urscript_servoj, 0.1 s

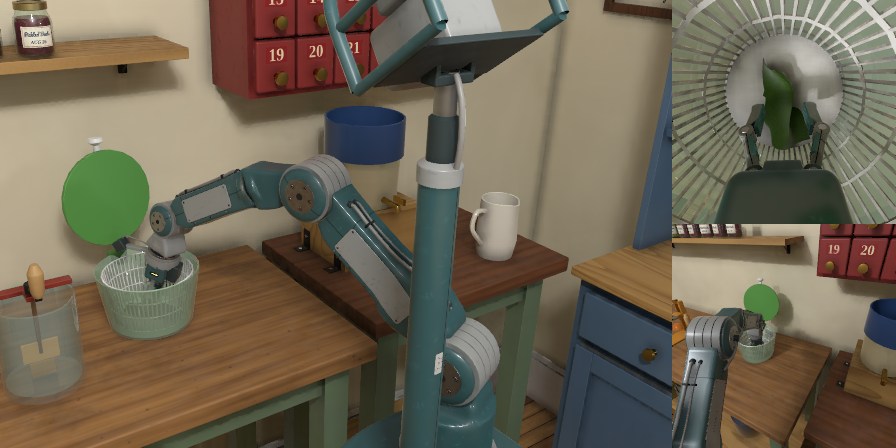R joints -22 43 75 9 46 153, 631 268 43, 22 20 -95, 69 -72 0, 42. Camera -650 763 786, 73 -56 -39, -60 -80 2
servoj([-0.3791, 0.7493, 1.3059, 0.1535, 0.8073, 2.6674])
rq_move(101)

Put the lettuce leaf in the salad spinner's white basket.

servoj([-0.3791, 0.7354, 1.2950, 0.1502, 0.8318, 2.6725])
